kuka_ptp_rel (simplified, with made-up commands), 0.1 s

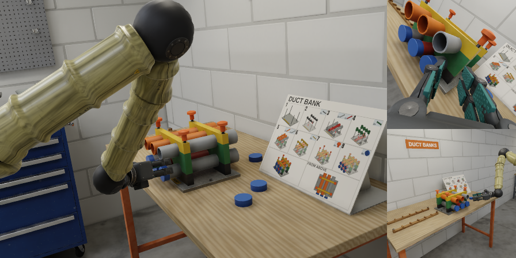R joints 135 45 12 140 -7 76 121, 676 -312 108, 97 -9 -23, -2 -95 30, 37. Torso joints 566. Base. Camera -253 -975 526, 84 48 -25, 47 -88 -10

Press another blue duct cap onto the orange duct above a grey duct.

PTP_REL {A1 1.12, A2 -0.24, A3 2.54, A4 -0.05, A5 8.79, A6 2.93, A7 -4.09}
GRIP(74.2)
